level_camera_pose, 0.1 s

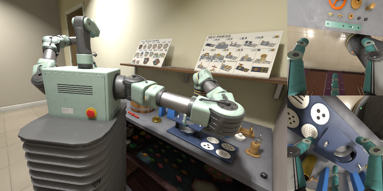R 288 327 634, -1 100 1, -80 -1 60, 118, tips 0 -67 147, 58 34 146, -58 33 147. L -485 117 1161, 0 100 0, 99 0 -11, 142, tips 0 82 147, 71 -41 147, -71 -41 147. Base. Camera 1213, 1 28 96, 100 -4 0
R572582409499600501420499560118t500500500i500500500m500500500 L379529540500600500599500489142t500500500i500500500m500500500 B500500500

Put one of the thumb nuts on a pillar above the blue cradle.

R572574409499600501420499560118t500499501
